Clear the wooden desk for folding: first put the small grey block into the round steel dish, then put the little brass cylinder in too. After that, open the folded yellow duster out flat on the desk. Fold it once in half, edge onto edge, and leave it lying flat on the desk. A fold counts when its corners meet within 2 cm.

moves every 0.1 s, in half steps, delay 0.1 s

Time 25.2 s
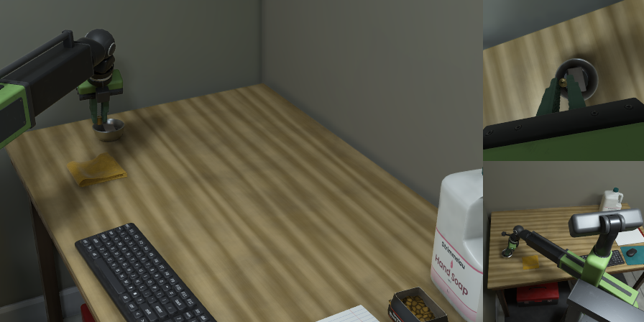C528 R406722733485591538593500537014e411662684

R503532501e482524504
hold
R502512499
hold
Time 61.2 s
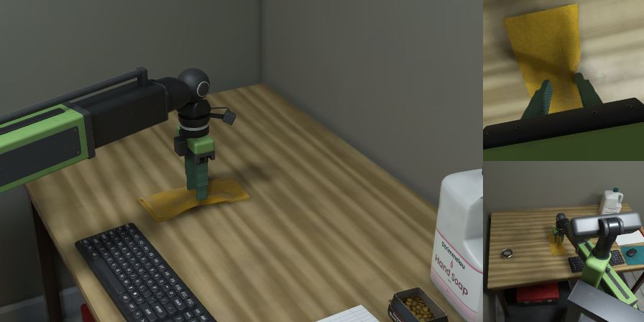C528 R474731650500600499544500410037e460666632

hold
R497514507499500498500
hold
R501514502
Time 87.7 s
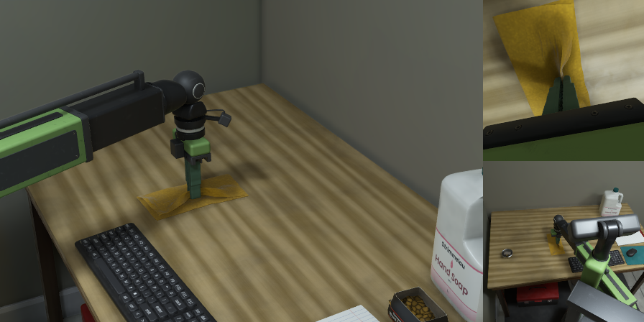C528 R473733651501600497544497410003e457668635

hold
hold
hold
hold
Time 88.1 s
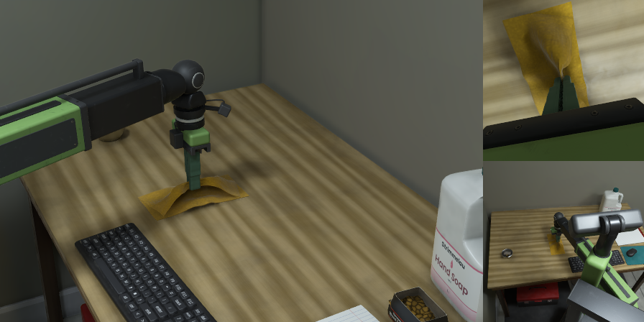C528 R473728651501600497544496410003e457663635

R500514504516500507500
R498510508532500513500
R496502512546500521500
R493492519554500525500
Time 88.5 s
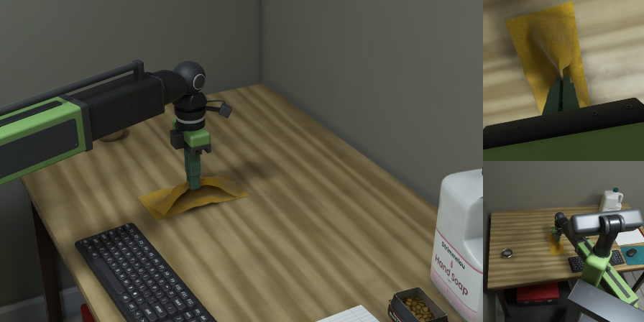C528 R472728652499600502544502410003e458663632

R490484525551500525500
R487478532547500522500
R486478537540500520500
R482480542534500517500
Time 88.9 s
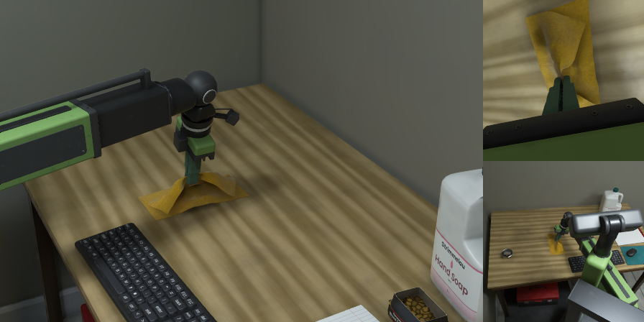C528 R471724655487595528542531415003e463663620

R477486550527500514500
R473492559520500509500
R466504571509500504500
R462516583500500500500
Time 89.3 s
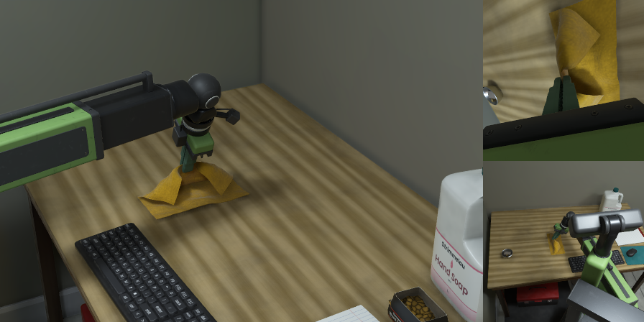C528 R467720662480588542539547421003e464662617

R457526590490500495500
R456534596481502493500
R457540593474502488500
R458546588466500483500
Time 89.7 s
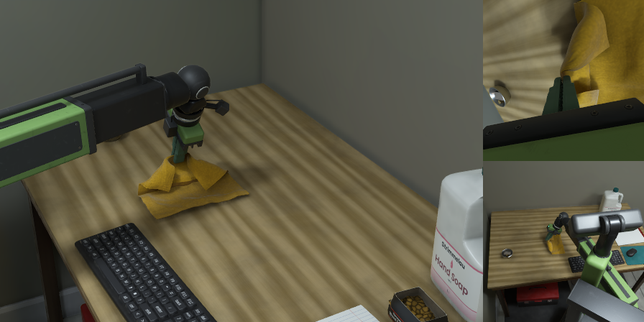C528 R461721675481590540540544420003e459662630

R460548584456500478500
R463546577449500475500
R470536566451500474500
R479526549456500478500
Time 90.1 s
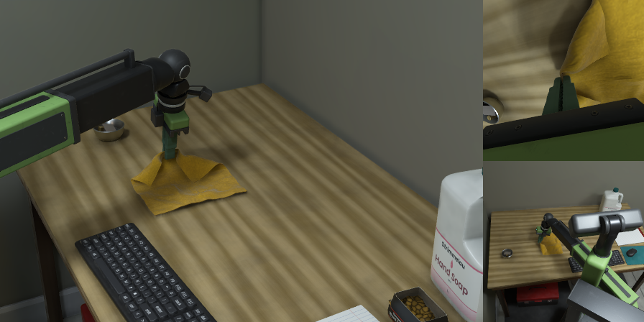C528 R455726688490597520543523412003e449662654

R487518529469500484500
R493512516
hold
hold
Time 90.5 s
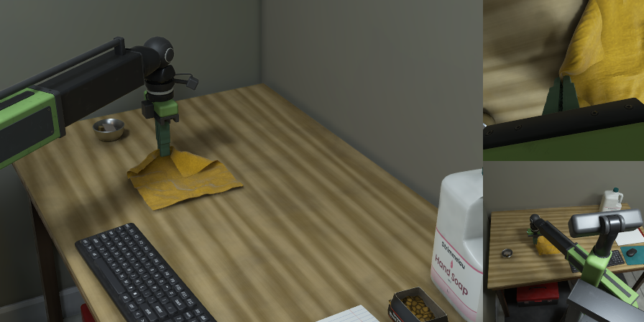C528 R452728694500600501544501410003e442663671

hold
hold
hold
hold
R500510507500500500515
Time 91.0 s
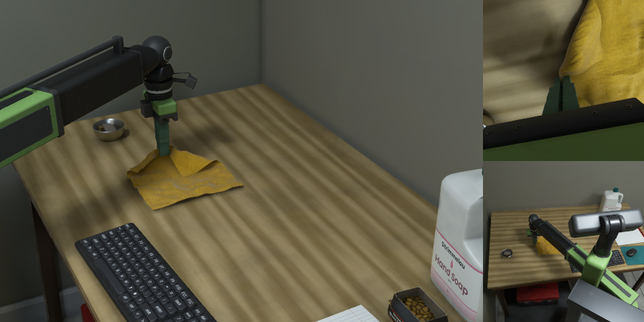C528 R452728694500600500544500410003e441662672

R495510515500500500531
R492510521
R490510522500500500523
R490510522
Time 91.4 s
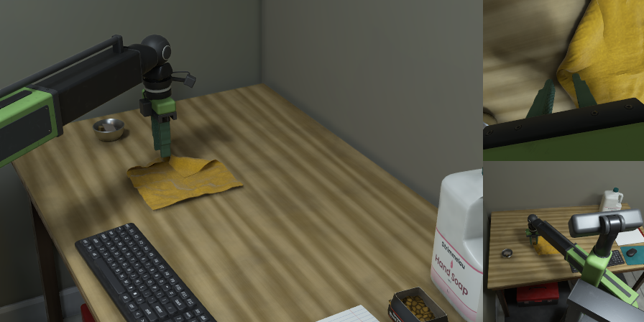C528 R451728696501600500544500410040e441662674

R490510522
hold
R497510511
hold
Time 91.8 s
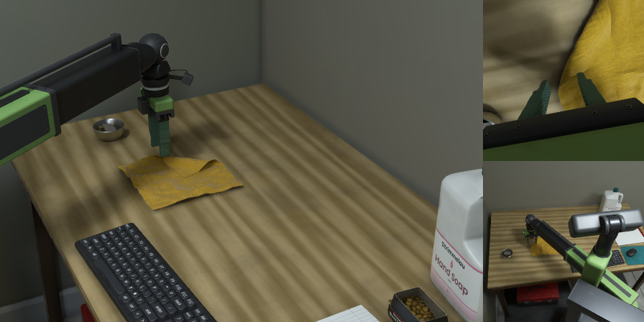C528 R449728699501600500544500410050e439662677

hold
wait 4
R500502500e480492503
R500490500e480480503
R500482500e480472503
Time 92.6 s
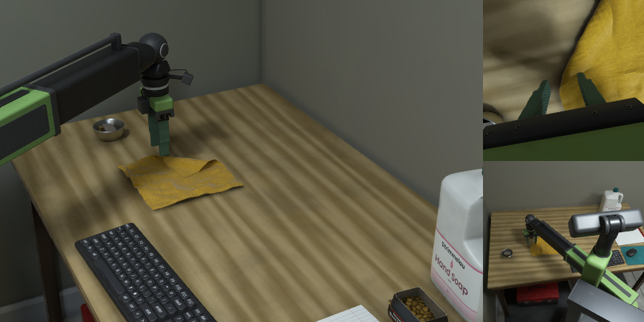C528 R449728700501600500544500410050e439662677

R503484501e480474503
hold
R503502501
hold
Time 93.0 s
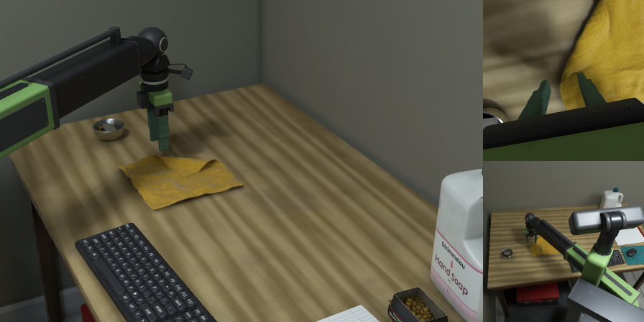C528 R449724700501600500544500410050e439659677

hold
hold
R512510478501514502464
R525510454503530501500
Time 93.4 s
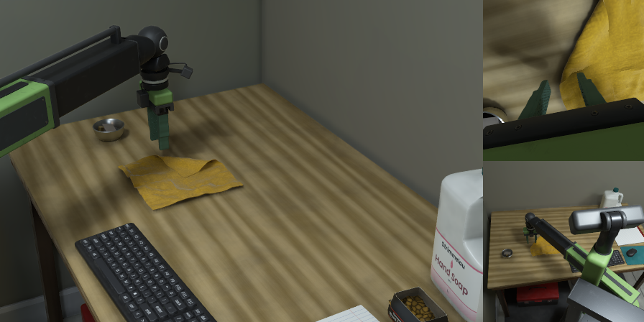C528 R449724700501600500544500410049e439658677

R541510422503552501500
R553510401503566501500
R559510387503576501500
R562510384503578501500
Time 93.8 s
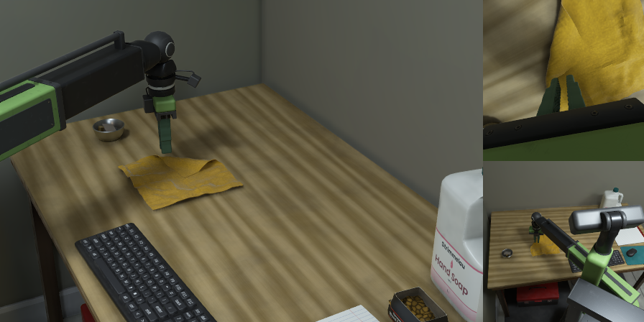C528 R455724688500600502520501402014e443658668

R553510396503570501500
R544512416501556502500
R529512444501538502500
R517512471
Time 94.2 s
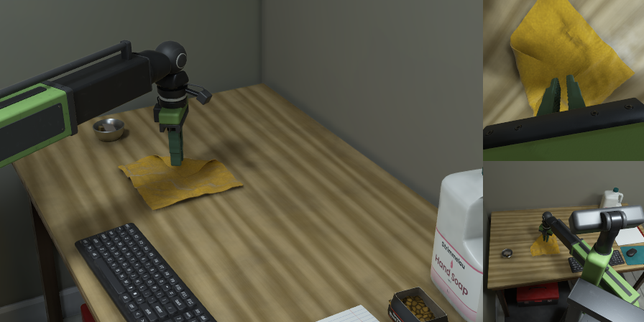C528 R462724673501600503484503401014e449658652

hold
hold
hold
hold
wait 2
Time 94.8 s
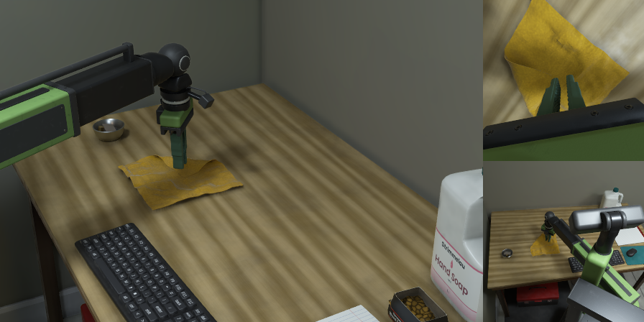C528 R464724670500600503478503403014e451658648

R501522502e480510506
R503540501e480528506
R503560501e480544506
R502574499e480558506
R502576499e480562503
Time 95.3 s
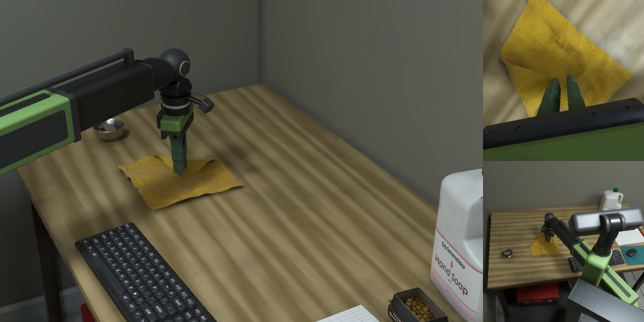C528 R464728671500600503478503403014e451661648

R500566500e479554504
R501548502e482536504
hold
hold
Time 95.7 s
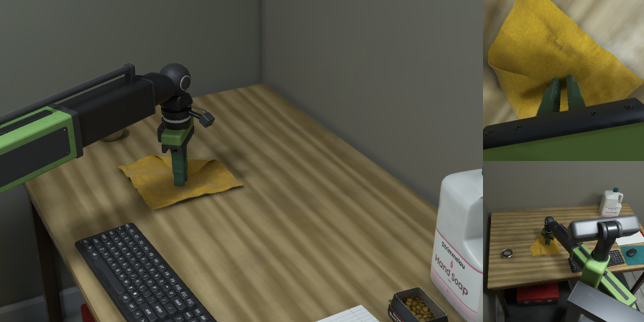C528 R464736671500600503478503403014e451670648

hold
hold
hold
R502514499
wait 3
R505514508498500501516
R505514516497498499532
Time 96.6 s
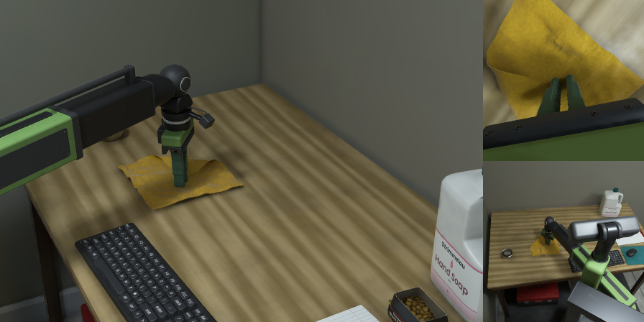C528 R464736670500600503478503403013e451671648

R507514522
R508514524498500501529
R509514525498500501500
R509514525498500501519
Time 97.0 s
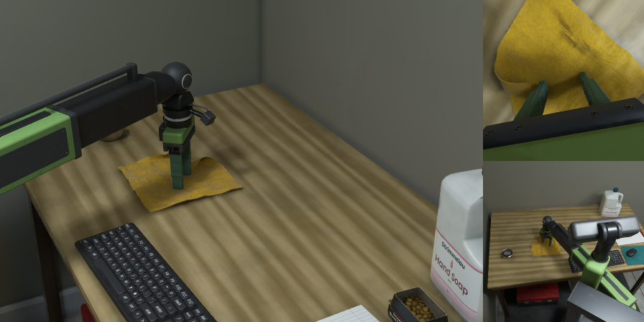C528 R464736674500600501478501402061e451671652

R508514528
R509514525502500499517
R510514527
R509514525500500500518
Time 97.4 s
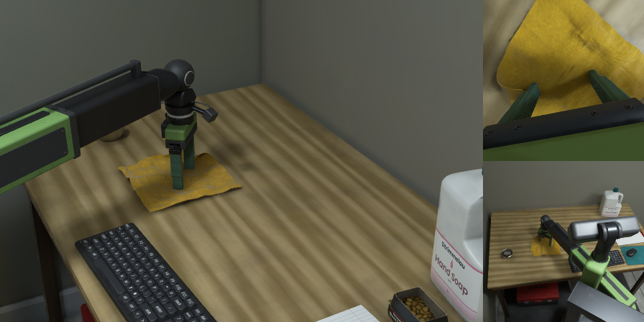C528 R465736677500600500479500402091e453671657

R508514528
R509512525
R507514522
hold
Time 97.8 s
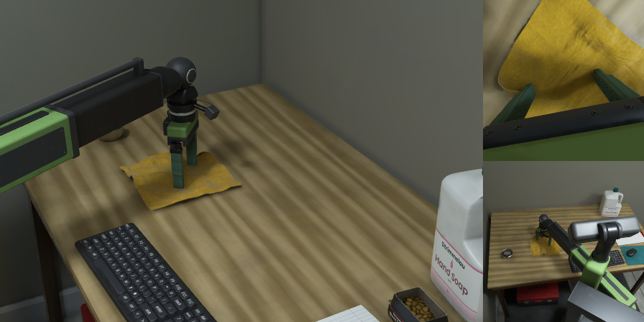C528 R466736681500600500479500402107e454671660

hold
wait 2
R503512505
R503508505
R502504503
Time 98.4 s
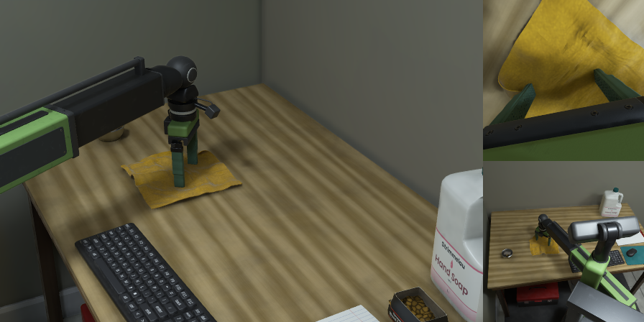C528 R466736682500600500479500402107e454671661

hold
R502506499
hold
R503512501
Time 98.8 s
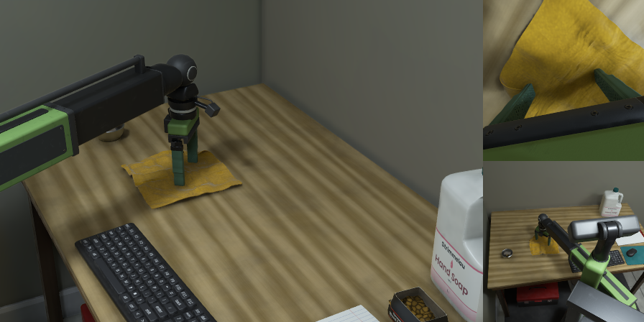C528 R466735682500600500479500402108e454670661

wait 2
R504512510500502500481
R506512517503502501463
R507512526
R508512528503500501466
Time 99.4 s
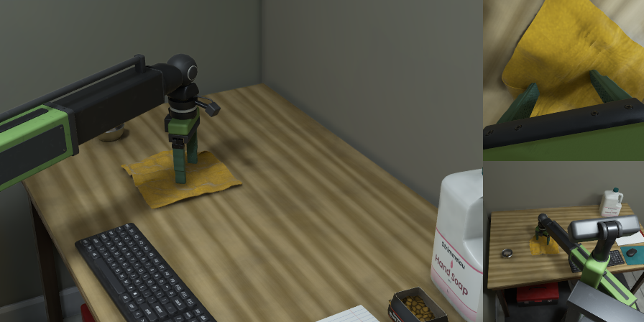C528 R467735683500600500478500402085e454670662

R507512531
R507512531500500500475
R507512531
R509512530502500499476
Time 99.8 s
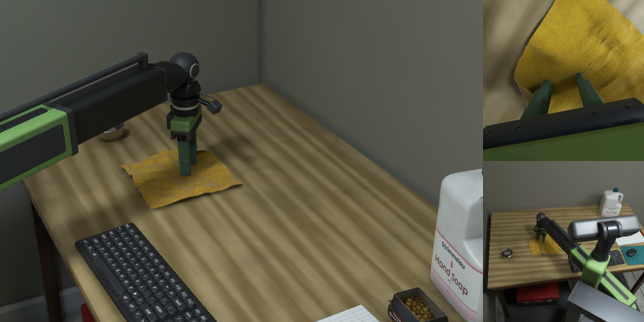C528 R468735687500600502478502402037e455670666

R509512530
R509512530
R507512522
hold
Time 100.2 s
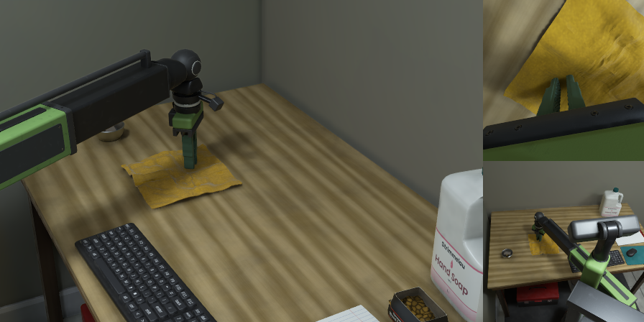C528 R469735692500600502478502402013e456670670

hold
hold
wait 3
R503516501
R503518501
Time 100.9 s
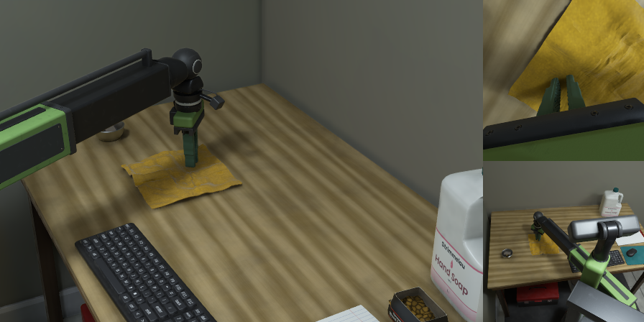C528 R469735693501600502478502402013e457670671

hold
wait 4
R500514500
hold
hold
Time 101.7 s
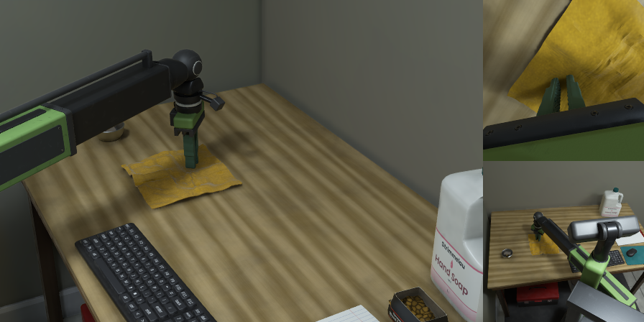C528 R469736693501600502478502402013e457670671

hold
R504514510500500500516
R505514516501500502532
R507514522
R508514524498500501530
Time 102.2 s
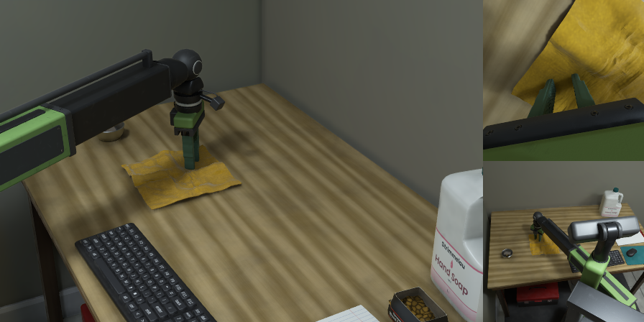C528 R469736695500600502478502402038e457671672

R507514526
R507514526500500500519
R508514528
R508514528503500501518
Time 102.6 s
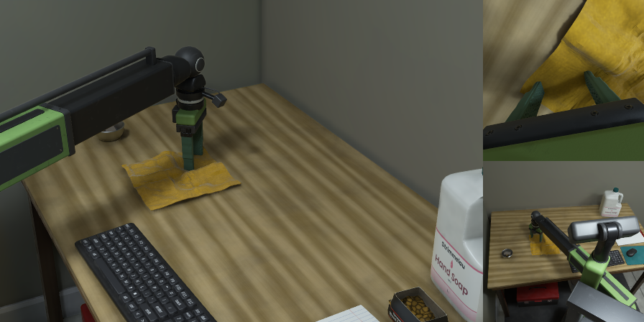C528 R470736698500600501478501402076e458671676

R507514531
R508514528502500499518
R507514531
R507514526
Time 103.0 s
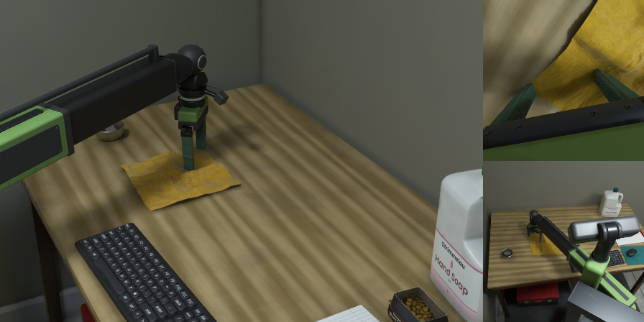C528 R471736702500600500478500402107e460671680

R507514522503500501500
hold
hold
hold
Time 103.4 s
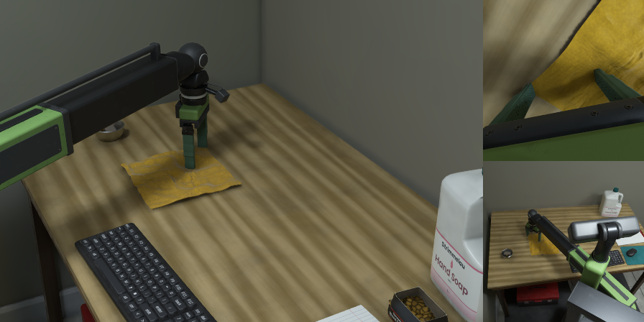C528 R471736704500600500478500402107e460671683

hold
R502508503
R502496503e479482501
R502476503e479464501
R501460502e479448501
R503456501e480444503
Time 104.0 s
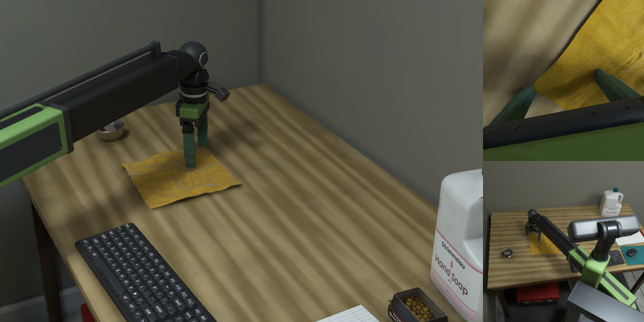C528 R471735705500600501478501402108e460669683

R503466501e480454503
hold
hold
hold
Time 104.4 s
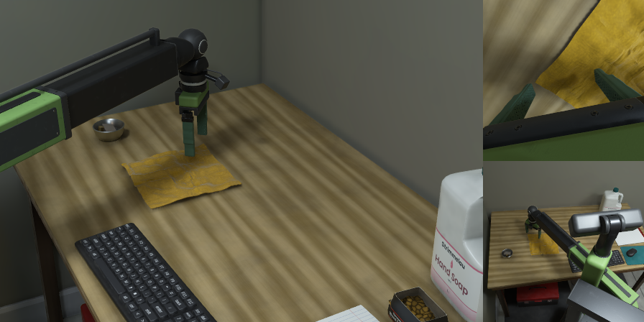C528 R472727705500600501478501402108e460662683

hold
R502512473500488500460
R503512444500476500460
R503512406499460498460
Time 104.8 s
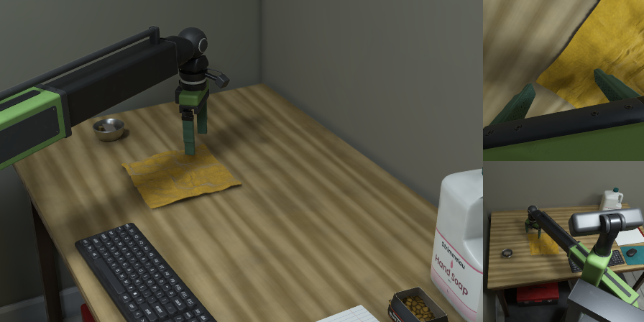C528 R472727705500600501479501402100e460661682

R503512380499450498460
R504512363497442499473
R506512355497438499500
R505512353498436501500
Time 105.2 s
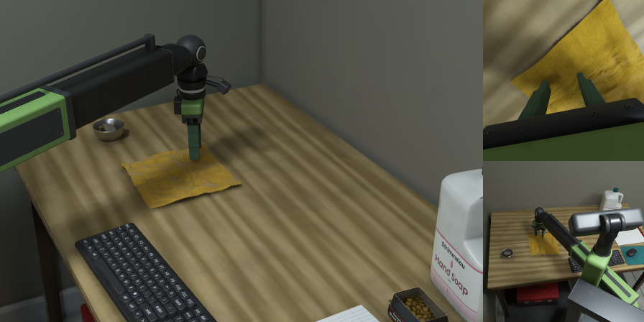C528 R472727689501600501502501400044e459661667

R506512355498438501500
R505512372498444501500
R505512398497456499500
R504512434497470499500
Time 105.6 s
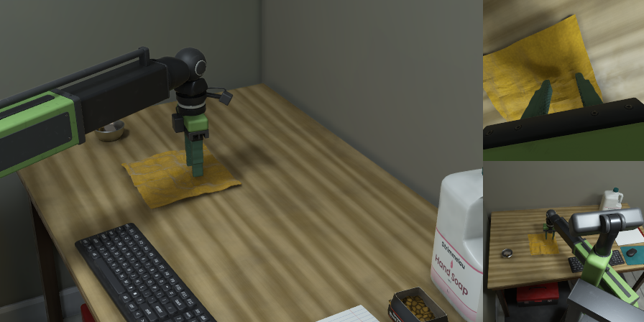C528 R472726667500600501534501406044e459661647

hold
hold
hold
hold
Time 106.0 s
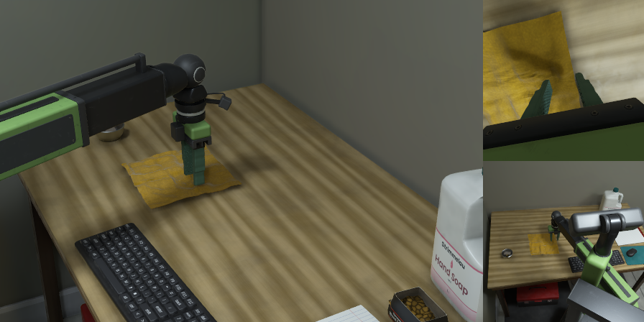C528 R472726659500600501546500411044e458661640

hold
R502512496
R504512491498500501500
hold
hold
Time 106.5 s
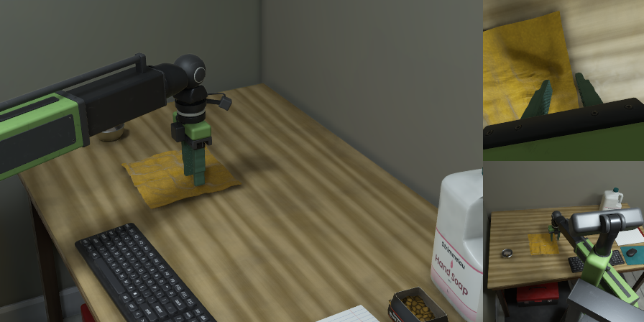C528 R473726658500600500546500411044e458661639

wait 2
R503514501
R503524501e480510503
R501540502e480526503
R500558500e480544503
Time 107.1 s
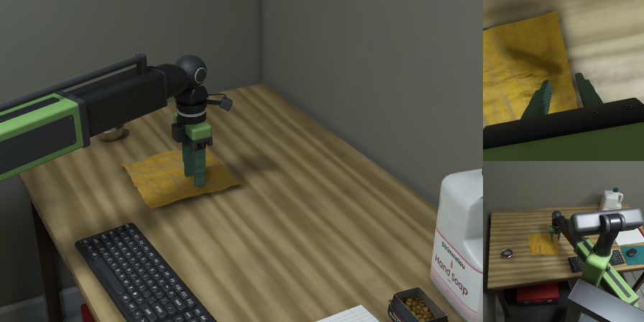C528 R473727657500600500546500411044e459661639

R500568500e480554503
R502566499e480552503
R503550501e480536503
hold
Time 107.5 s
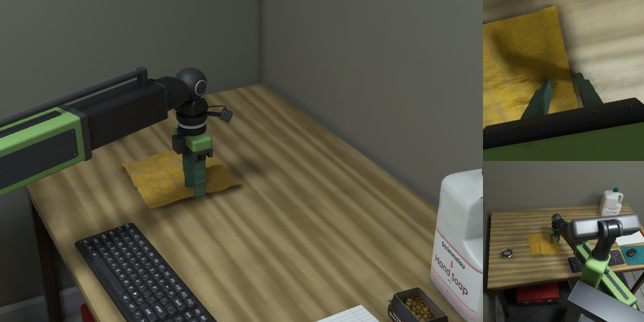C528 R473735657500600500546500411044e458668639

hold
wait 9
R500516500
hold
hold
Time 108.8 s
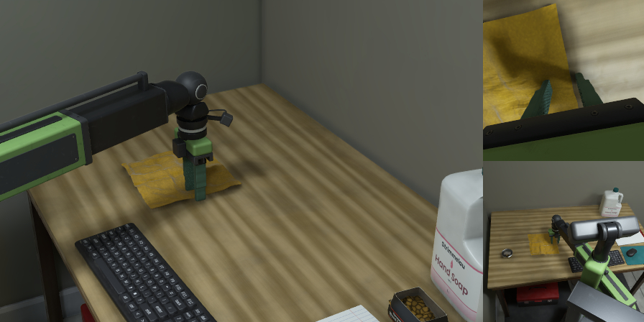C528 R473736657500600500546500411044e459671639

hold
R500514504498500501493
R498514508498500501485
R498514508
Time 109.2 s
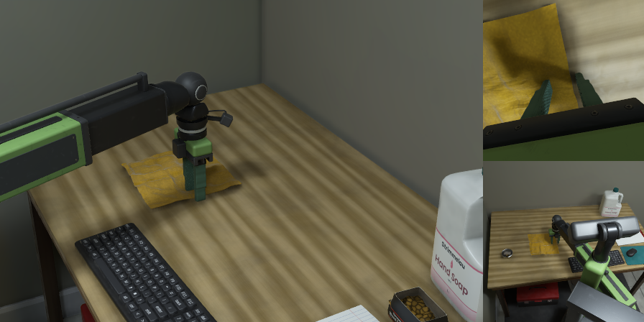C528 R473736658500600501546501411039e459671639

R498514508497500499490
R497514511497500499490
R497514511497500499493
R497514511
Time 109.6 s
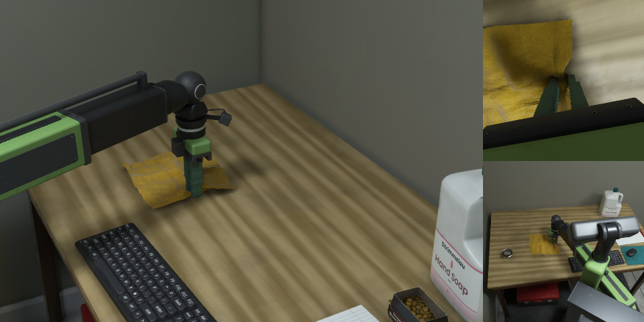C528 R472736659500600500546500411019e458671640

R497514511500500500493
R497514511500500500493
hold
hold
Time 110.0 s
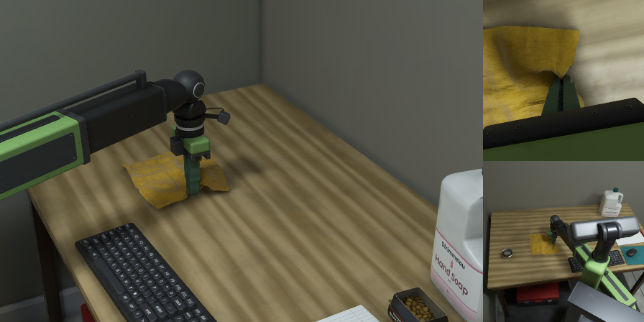C528 R471736660500600500546500411004e457671641

hold
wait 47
R502510503
R502496503e482482504
R502480503e482466504
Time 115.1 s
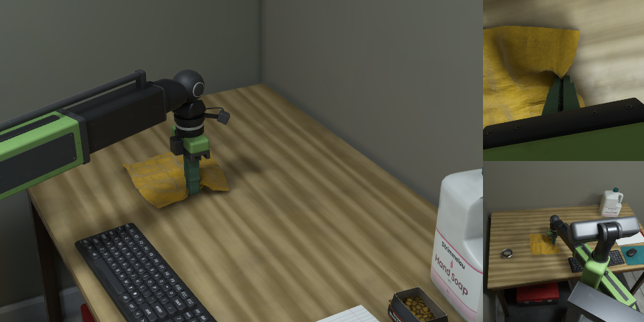C528 R471736660500600500546500411003e457671642

R501464502500500500495e482452504
R500462500e480450503
R501476502e480462503
hold
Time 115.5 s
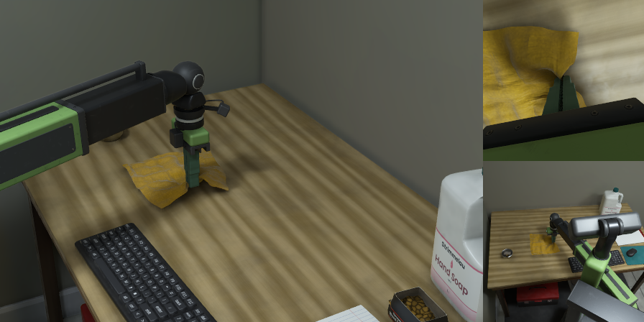C528 R471731661500600500546500411003e457665642

R503504501
hold
R502512499
hold
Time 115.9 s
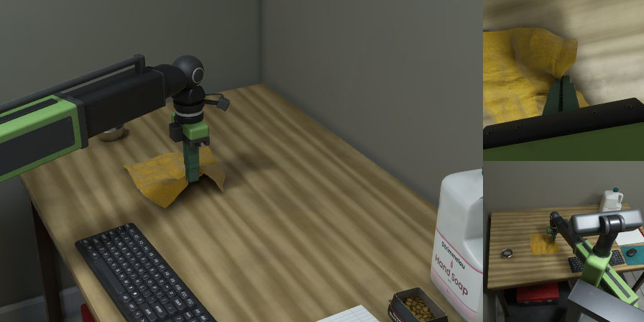C528 R471728661500600500546500411003e457663642

hold
R499512503513500506500
R500510507526500512500
R497502514541500517500
R496494519549500521500
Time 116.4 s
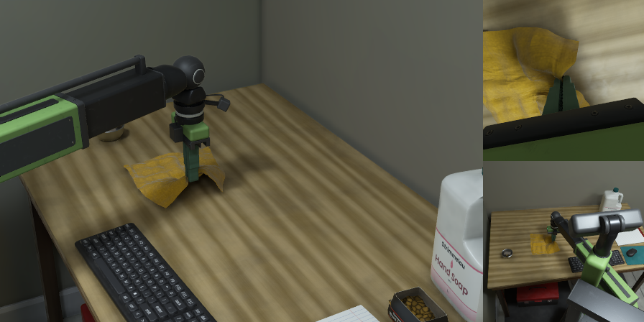C528 R471728661498600504546505411003e458662639

R491484527552500522500
R489480531548500520500
R486478537541500517500
R484480546535500514500
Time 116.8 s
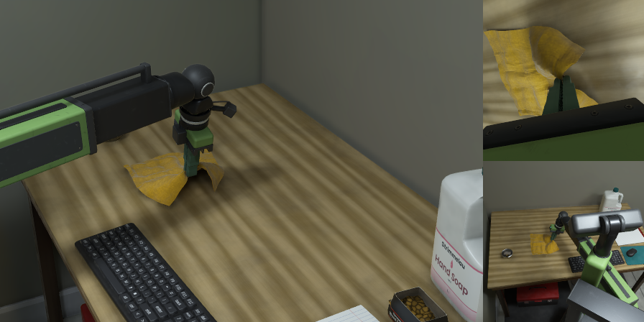C528 R470725664488595529544531416003e462663628

R479484553526500512500
R478490556520500509500
R477502557510500505500
R479514553500500500500
